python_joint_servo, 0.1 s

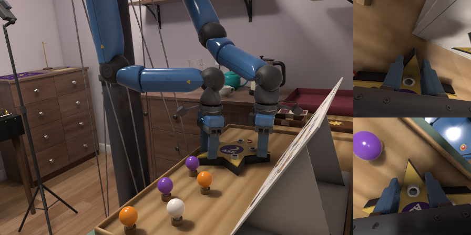R joints -17 -4 93 -2 -94 -36, 381 -133 47, -6 -6 -100, -80 60 1, 46. L joints -29 32 43 3 -77 -134, 520 -44 43, -5 -3 -100, 30 -96 1, 33. Torso joints 831. Base. Camera 821 -860 417, -58 76 -29, 81 59 -7
right.servo_j([-0.299, -0.069, 1.627, -0.043, -1.637, -0.629])
right.gripper.move(0.046)
left.servo_j([-0.512, 0.552, 0.753, 0.050, -1.341, -2.343])
left.gripper.move(0.033)
torso.move(0.831)
base.move(0.000, 0.000, 0.000)

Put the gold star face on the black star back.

right.servo_j([-0.294, -0.067, 1.631, -0.037, -1.624, -0.634])
right.gripper.move(0.063)
left.servo_j([-0.514, 0.557, 0.736, 0.059, -1.336, -2.343])
left.gripper.move(0.048)
